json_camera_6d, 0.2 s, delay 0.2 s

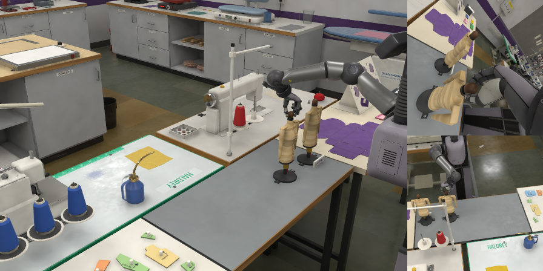R 377 -93 1861, 0 90 43, 93 -15 32, 21, tips 10 22 104, 21 56 106, 5 56 105, -8 36 47. Base. Camera 1795, 0 -90 -43
{"arm": {"position": [0.377, -0.093, 1.861], "rotation": [-0.357, -0.406, 0.841, 0.934, -0.151, 0.324], "gripper": 0.021, "thumb": [0.010, 0.022, 0.104], "index": [0.021, 0.056, 0.106], "middle": [0.005, 0.056, 0.105], "ring": [-0.008, 0.036, 0.047]}, "base": [0.000, 0.000, 0.000]}

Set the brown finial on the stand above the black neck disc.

{"arm": {"position": [0.377, -0.094, 1.860], "rotation": [-0.922, -0.168, 0.348, 0.386, -0.394, 0.834], "gripper": 0.036, "thumb": [0.012, 0.014, 0.104], "index": [0.020, 0.064, 0.106], "middle": [0.005, 0.065, 0.105], "ring": [-0.008, 0.034, 0.052]}, "base": [0.000, 0.000, 0.000]}
